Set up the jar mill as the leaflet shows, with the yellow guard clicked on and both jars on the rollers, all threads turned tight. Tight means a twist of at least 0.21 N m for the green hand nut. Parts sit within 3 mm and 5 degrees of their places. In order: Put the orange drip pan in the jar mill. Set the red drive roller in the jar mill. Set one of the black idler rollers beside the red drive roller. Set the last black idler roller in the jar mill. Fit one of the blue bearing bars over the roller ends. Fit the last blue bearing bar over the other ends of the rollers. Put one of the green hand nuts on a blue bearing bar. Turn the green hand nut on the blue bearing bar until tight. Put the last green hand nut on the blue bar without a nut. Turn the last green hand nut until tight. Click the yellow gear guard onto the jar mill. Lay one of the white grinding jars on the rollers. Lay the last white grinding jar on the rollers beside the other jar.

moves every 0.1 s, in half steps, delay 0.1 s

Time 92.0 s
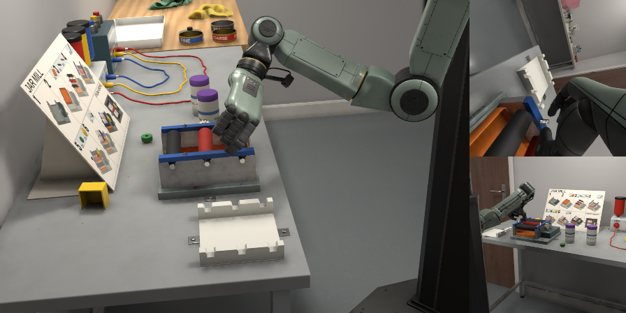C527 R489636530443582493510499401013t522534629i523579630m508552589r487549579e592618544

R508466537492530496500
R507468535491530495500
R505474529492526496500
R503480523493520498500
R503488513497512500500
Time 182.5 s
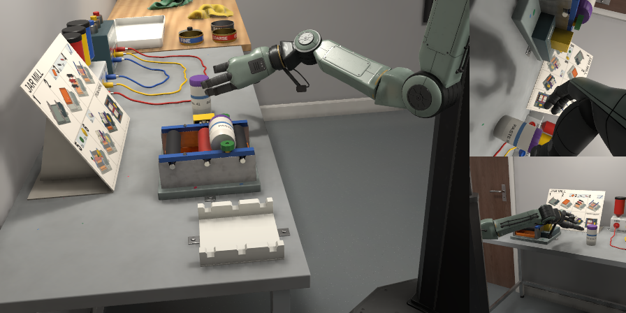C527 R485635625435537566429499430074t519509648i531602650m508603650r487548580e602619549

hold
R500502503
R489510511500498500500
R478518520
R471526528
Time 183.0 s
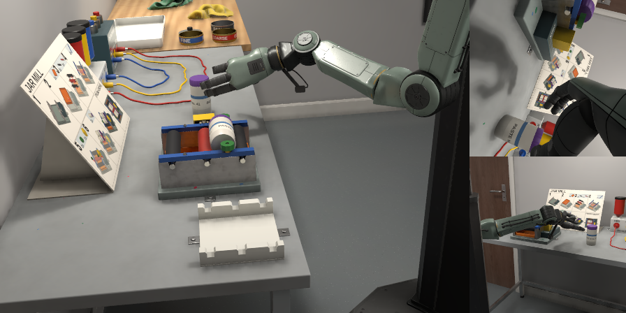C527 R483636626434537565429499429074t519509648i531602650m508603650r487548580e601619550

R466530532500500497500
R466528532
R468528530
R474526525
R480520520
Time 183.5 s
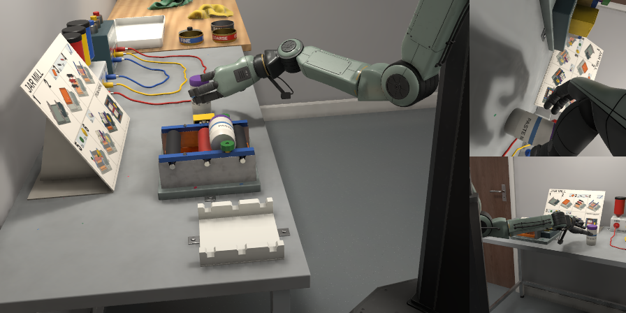C527 R474644635434538565430500429074t519509648i531602650m508603650r487548580e593616559

R485514517
R487512513
R493508508
hold
hold
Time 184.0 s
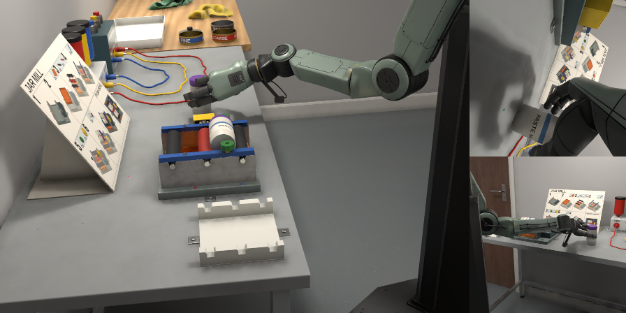C527 R471648639434538565430500429074t519509648i531602650m508603650r487548580e588614563

R500498500
Rt500503500i500498500m500499500
Rt500507500i500495500m500495500
R500498500t500510500i500491500m500492500
Rt500511500i500490500m500490500
R500500500t500511500i500489500m500489500
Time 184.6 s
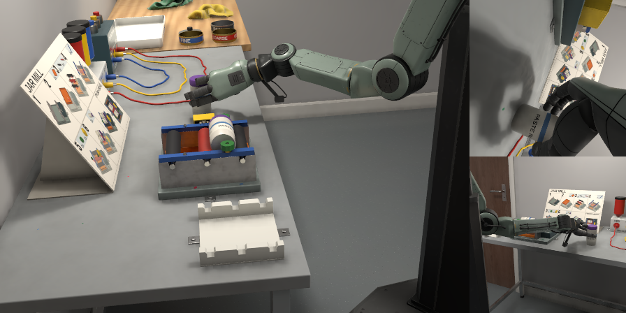C527 R471647639434538565430500429059t519517648i531595650m508596650r487548580e588614564

Rt500499500i499500500m500497500
Rt501508499i499497500m500497499r500500499
Rt502521496i499492498m499492497r500500496
Rt503531493i499486497m499487496
Rr500500496
Rt503531493i499483498m500483496r500500497
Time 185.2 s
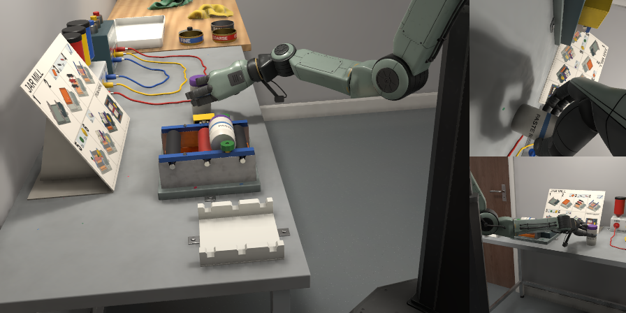C527 R471648639434538565430500429049t519523648i530590649m508592649r487548576e588614564

Ri499483497r500500497
Rr500501497
R502498499t503531492r500501497
R500480497
R500456497497500500500m499485496r500501497
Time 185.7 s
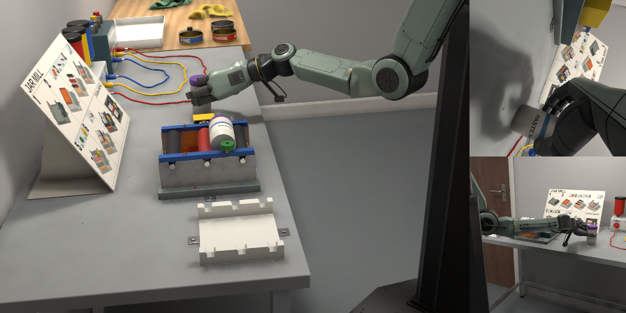C527 R471647639435538565429500429048t519522649i531589650m509591650r487549571e588614564

R498434494486496496500
R499424486474494493500
R501418469463492496500t501532492i498485497r500502499
R500420449460490501500
R500424426462494507500
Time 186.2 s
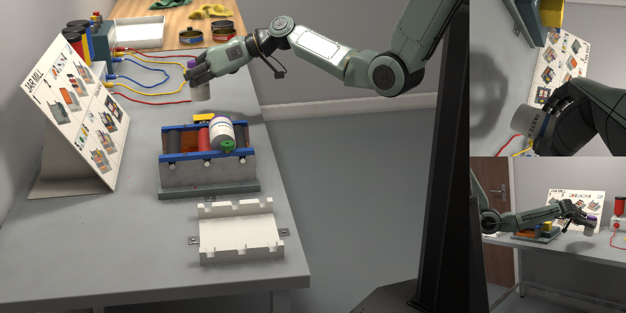C527 R471632634434552554432490427048t521522649i531589650m508590650r487551568e587612566

R499430404466502512500
R499444392466508512500
R499454389465510510500
R499466392464510506500
R498474397463512501500
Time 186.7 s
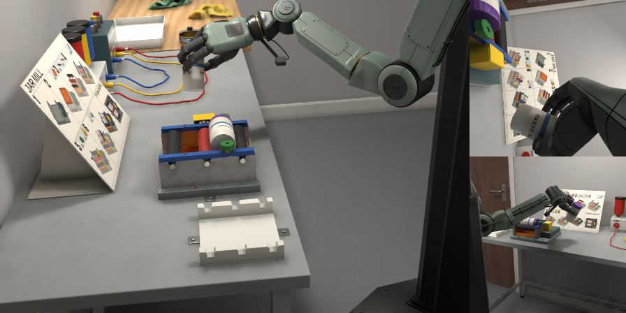C527 R470616608431562536432461438048t521522649i530589650m508590650r486552568e591616557

R497482406463512496500
R498486413464510490500t500532492
R497490421463510486500
R497494428464510480500
R495498432462508474500
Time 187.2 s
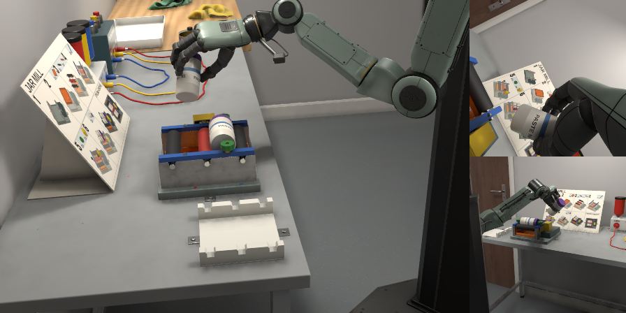C527 R470612582439577520423449462048t520522649i530589650m508590650r486552568e595618548

R494500434461506470500
R495504438463506466500
R494506444463504463500
R493510449465502462500
R494516454465500462500
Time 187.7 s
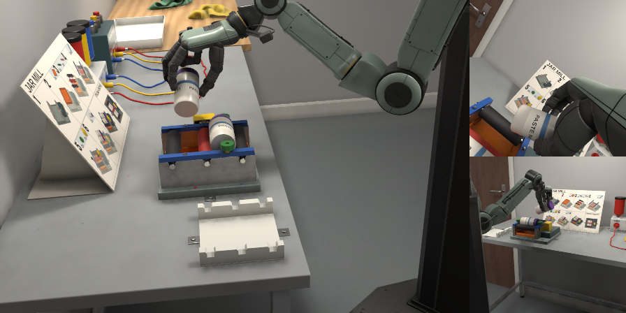C527 R469614563466594493408465484048t519522649i530589650m508591650r486552568e584615549

R494524457465500462500
R493532462467500465500
R496536472476500476500
R499534483487500490500
R502520493495500497500
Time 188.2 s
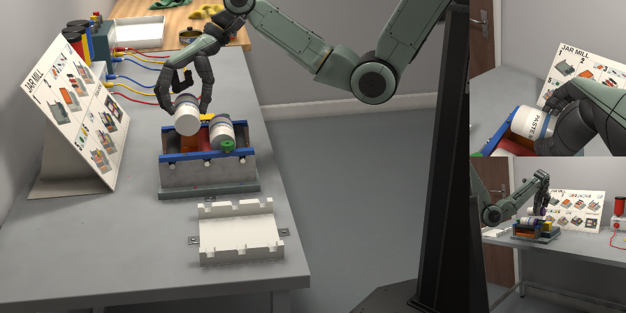C527 R469623550498593464401494490048t518522649i530589650m508591650r486552568e572610553

hold
hold
hold
R498508501498504501500
R498516501498506501500
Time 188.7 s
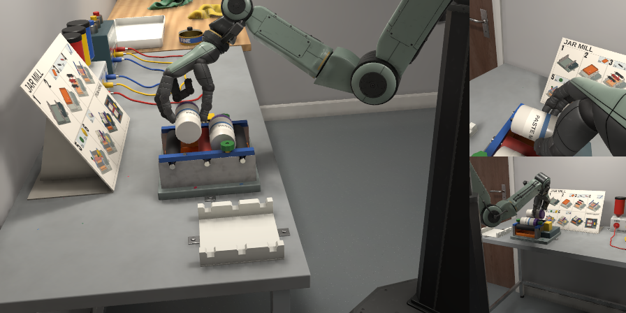C527 R469626549499592462401495491048t518522649i530589650m508591650r486552568e573611552

R500520500498504501500
R500520500
R500522500t504532492
R500520500
R503518500
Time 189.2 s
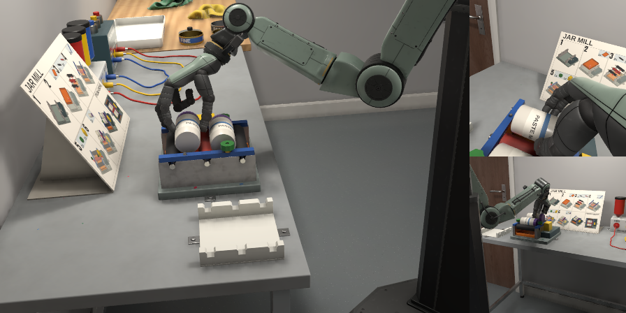C527 R468633549498592461400495494048t518522649i530589650m508591650r486552568e576612551

R503512500
R500504500
hold
hold
hold
hold
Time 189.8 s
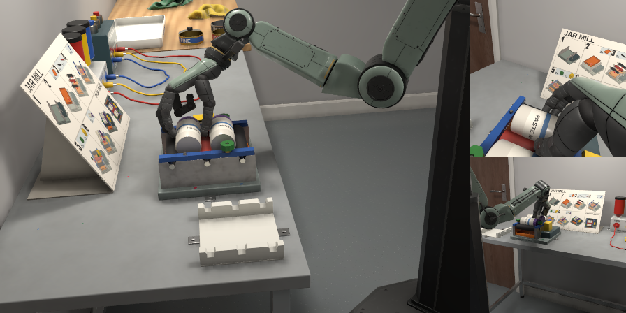C527 R468635549498592461400495493048t518522649i530589650m508591650r486552568e576612551

R497502500t503521496i499490498m500490497
Rt501505500i500498500m500497500
Rt499500500i500501500m500501500
Rt499500500
Rt500500499i500501500m500501500
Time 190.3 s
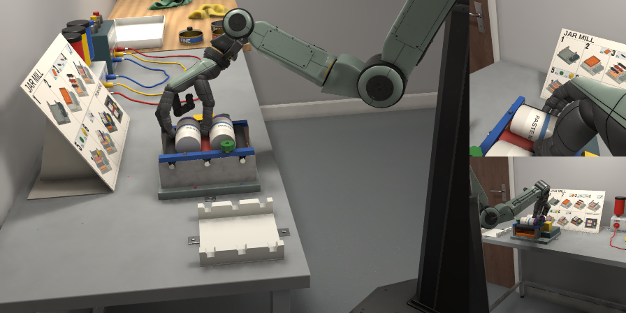C527 R468635549498592461400495493052t519520649i530590650m509591650r486552568e576612551

Ri500502500m500502500
Rt500498500i500504500m500504500
Rt500495500i500505500m500507500r500498504
Ri500503500m499507500r500497507
Rt501496500r500497508
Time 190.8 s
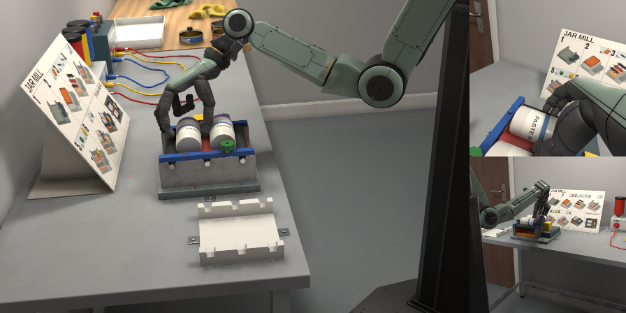C527 R468635549497592461400495494058t519518648i530594650m509596650r487551570e576612551

Rm500501500r500499506
R502502499m500497500r500500505
Rr500500503
Rm500497500
hold
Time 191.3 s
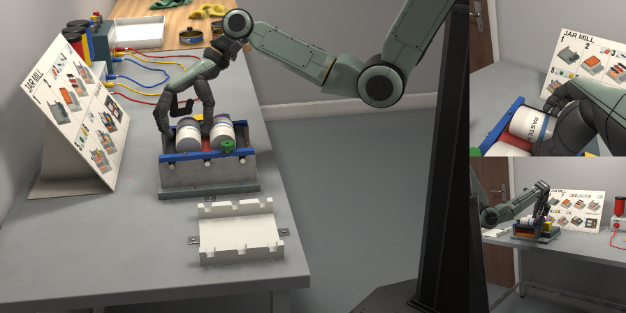C527 R468635549498592461400495494059t519517648i530595650m508597650r487549579e576612551

Rt500497501m500498500
hold
R503496500
R502480499
R504464499
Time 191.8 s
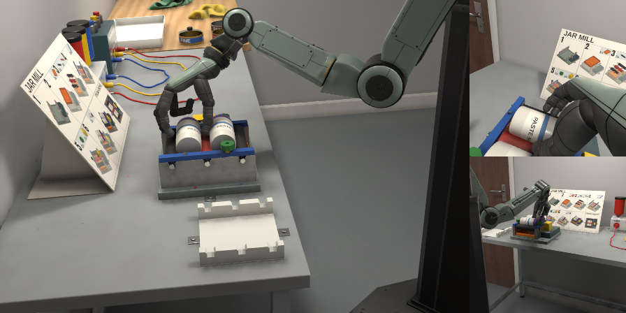C527 R468634549498592461400495494059t519517649i530595650m508595650r487549579e576612551

R507452499t500499500
R517446499t500502499
R534440498
R548440496
R552442495
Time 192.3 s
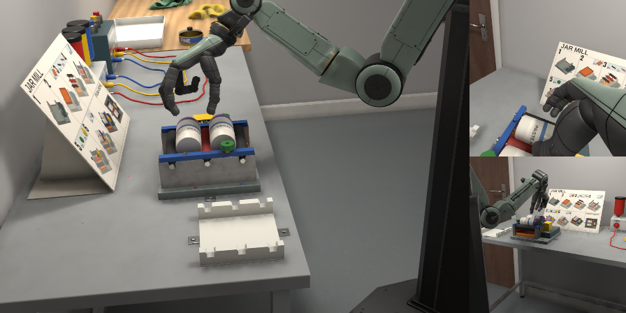C527 R474620549497592461400494494059t519517649i530595650m508595650r487549579e575612552

R545448495
R533460497
R520476500m500501500
hold
hold
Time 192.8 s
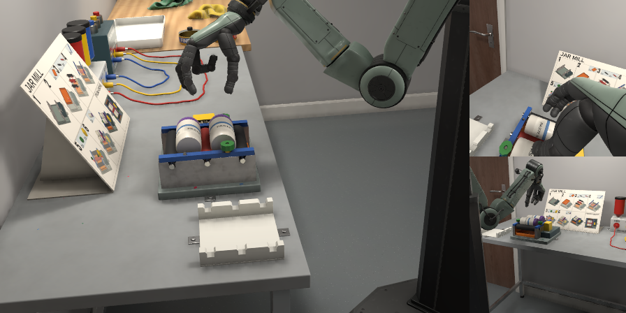C527 R483609548497592461400494494059t519517648i530595650m508595650r487549579e578613552

hold
hold
hold
hold
hold
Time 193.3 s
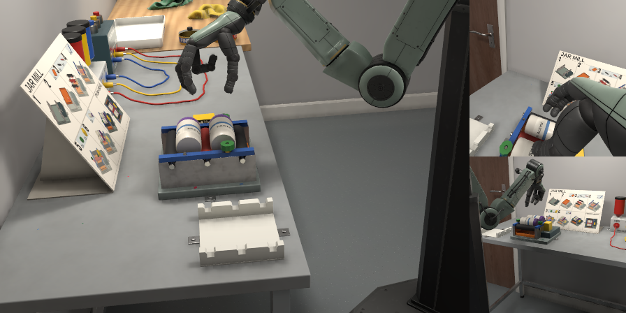C527 R483609548498592461400495494059t519517648i530595650m508596650r487549579e577612552

hold
hold
hold
hold
hold
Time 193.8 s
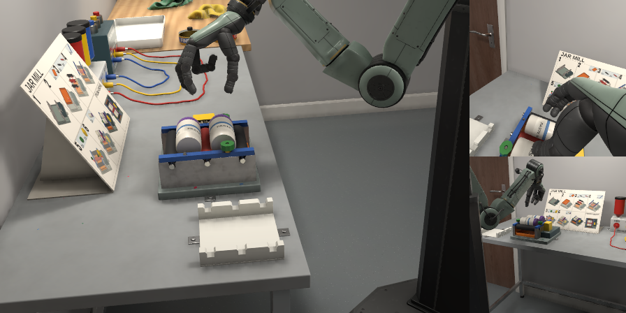C527 R483609548498592461400495494059t519517648i530595650m508596650r487549579e577612552

done
